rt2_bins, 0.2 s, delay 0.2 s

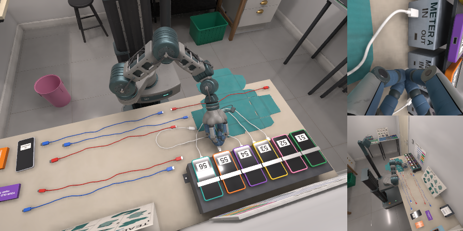R 534 249 865, 77 -1 -64, 44 -71 54, 0, tips 0 -8 158, 9 0 158, 0 8 158, -10 0 158. Base. Camera 779 -64 1668, -47 17 -86, 29 96 2

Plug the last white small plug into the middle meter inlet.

0 133 130 126 128 128 128 255 128 128 128 128 128 128 128 128 128 128 128 128 128 128 128
